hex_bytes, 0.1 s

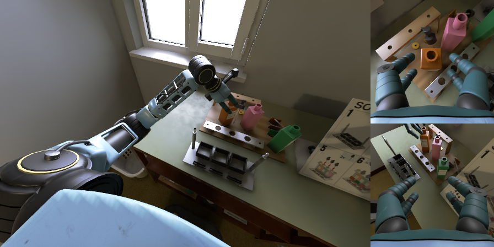R 425 257 100, -35 64 68, 89 0 46, 60, tips 19 -38 131, 19 38 131, -19 38 131, -19 -38 131. L 183 360 415, 61 76 21, 33 0 -94, 64, tips 19 40 131, 19 -40 131, -19 -40 131, -19 40 131. Base. Camera 508, 0 77 64, 100 0 0

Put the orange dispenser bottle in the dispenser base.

8008008008008008007768008008008008008008008008008008008007F27FB85E8008008006D4800800800800800800800800800800800800800800800
